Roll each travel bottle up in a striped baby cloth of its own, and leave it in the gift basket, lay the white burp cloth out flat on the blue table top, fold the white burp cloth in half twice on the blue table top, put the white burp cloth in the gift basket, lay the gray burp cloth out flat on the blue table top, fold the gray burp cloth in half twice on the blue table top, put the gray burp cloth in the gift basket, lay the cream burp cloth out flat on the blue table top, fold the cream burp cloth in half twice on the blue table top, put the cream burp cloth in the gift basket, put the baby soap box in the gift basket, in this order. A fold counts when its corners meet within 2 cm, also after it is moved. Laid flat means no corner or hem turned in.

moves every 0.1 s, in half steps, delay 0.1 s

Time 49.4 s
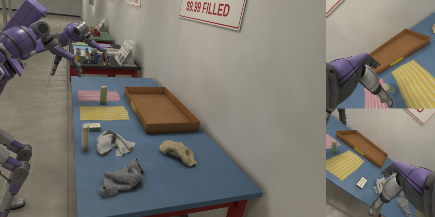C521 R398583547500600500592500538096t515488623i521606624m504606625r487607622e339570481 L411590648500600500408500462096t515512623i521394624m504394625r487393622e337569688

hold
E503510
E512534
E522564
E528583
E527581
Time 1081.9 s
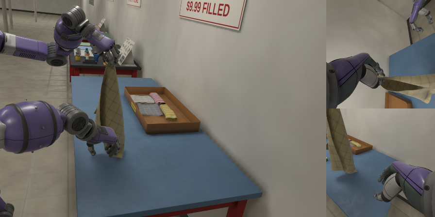C521 R468613437486594532583493556033t515523624i521571625m504572625r487572622e406562351 L457556513535584541416509554000t514458623i522446625m504446625r488450621e385563552

hold
hold
hold
hold
hold
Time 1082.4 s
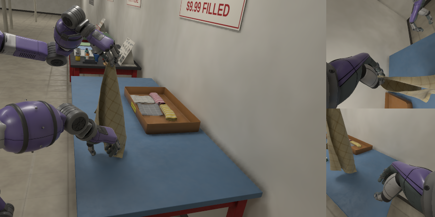C521 R468613437486594532583493556033t515523624i521571625m504572625r487572622e406562351 L457556513535584541416509554000t514458623i522446625m504446625r488450621e385563552

hold
hold
R501502504503498503500 L498498499500502500500
R498506510507498505500
R498508516510498508500 L496496499500504500500
R495510519515500512500m500501500r500499500 L496494499500506500500
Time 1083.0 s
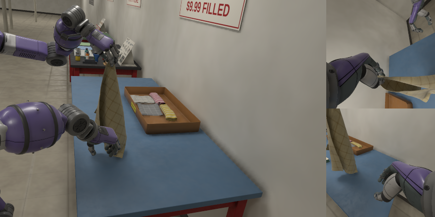C521 R467614438484592535582493556033t515523624i521571625m504572625r487572622e407563352 L457556513536584541417509555000t514458623i522446625m504446625r488450621e385563552

R496512524518500515500m500499500 L494492500500508500500
R494516528520498516500 L494492500500510500500
R495516530522498516500 L494492498500510500500
R495516530522498516500 L494492498500510500500
R495516530522498516500 L492490497500510500500
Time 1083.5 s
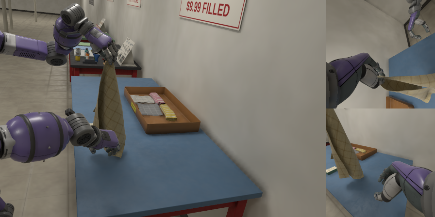C521 R465617446471582549582495556033t515523624i521571625m504571625r487571622e408570356 L456554513539584538421509561000t514458623i522446625m504446625r488450621e384563553

R493516531522498516500 L492490499500510500500
R493518531522498516500 L492492497499510502500
R495518530520498516500 L494492498499510502500
R495518532520498516500 L494492498500510500500
R493516531522498516500 L494490500500510500500
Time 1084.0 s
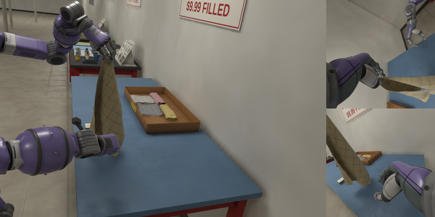C521 R464621454459566563582496557033t515523624i521571625m504571625r487571622e409580362 L454551512542584534427509568000t514458623i522446625m504446625r488450621e383562554

R493516531522498516500 L494492500500510500500
R493518531522498516500 L494490498500510500500
R493518531521498518500t500505499i500497499m500499500 L494492498500510500500
R495518532521498518500t500501500i499500500m500501500 L494492500500510500500
R496516528518498515500t500505499i500497500m500499500 L494492500500508500500
